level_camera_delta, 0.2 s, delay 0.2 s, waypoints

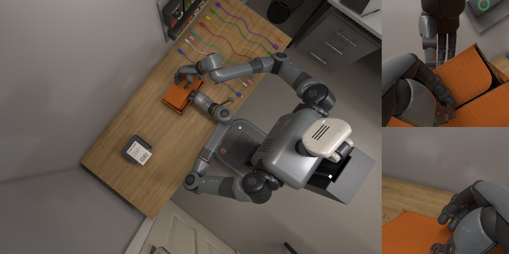R -44 1113 310, -26 80 -54, -83 10 55, 28, tips 17 25 123, 26 70 124, 6 70 125, -15 70 121. L 29 1156 263, -37 86 35, 74 50 -45, 0, tips 17 -41 123, 24 -53 124, 6 -48 124, -13 -52 121. Base. Camera 2068, 0 100 8, 100 0 0

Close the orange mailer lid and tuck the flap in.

R502504500501499500508t498492501i500501500m500500500 L498500500502502503501t500497499i500501500m500498501r500500500 B500500500
